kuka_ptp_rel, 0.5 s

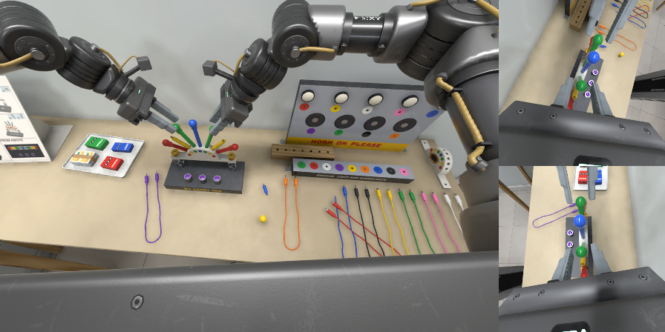R joints 97 14 -95 100 -49 7 86, 508 76 243, 1 60 -80, 100 5 6, 34. L joints 103 48 -104 106 -50 26 70, 520 191 243, -2 -60 -80, -100 -4 6, 34. Torso joints 757. Base. Camera 120 -3 639, 54 -2 -84, -4 -100 0

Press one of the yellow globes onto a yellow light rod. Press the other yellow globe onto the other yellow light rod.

R: PTP_REL {A1 7.78, A2 6.02, A3 1.08, A4 12.99, A5 -8.03, A6 3.02, A7 8.82}
L: PTP_REL {A1 6.15, A2 8.42, A3 -1.50, A4 -2.64, A5 -7.90, A6 8.70, A7 -9.60}
SET_torso({t1 1.2})
